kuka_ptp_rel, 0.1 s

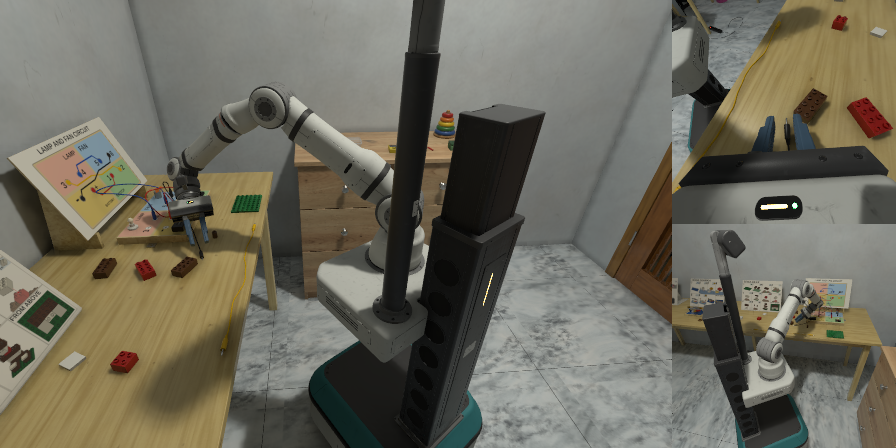R joints -37 50 79 35 89 36, 406 420 53, -75 16 -64, 21 98 0, 26. Torso joints 358. Base. Camera -446 601 567, 68 -53 -51, -61 -79 0

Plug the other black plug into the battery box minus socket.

PTP_REL {A1 0.00, A2 0.29, A3 -0.12, A4 0.01, A5 -0.13, A6 -0.10}
